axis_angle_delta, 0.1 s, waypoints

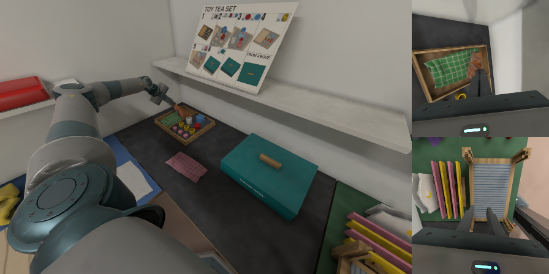R 393 -387 982, 0 3 -100, -98 21 0, 37. L 670 774 903, 66 0 -75, 75 -6 66, 3. Base. Head 38 42. Camera 119 52 1379, 58 46 -67, 62 -79 0

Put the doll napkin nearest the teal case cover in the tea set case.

right position: 0.0 0.0 0.0; rotation: 0.27 0.75 0.61 0.3
left position: -2.5 0.4 -2.9; rotation: 0.16 0.99 0.06 10.0; gripper: 0.5
base: 0.0 0.0 0.0
head: -0.9 0.1
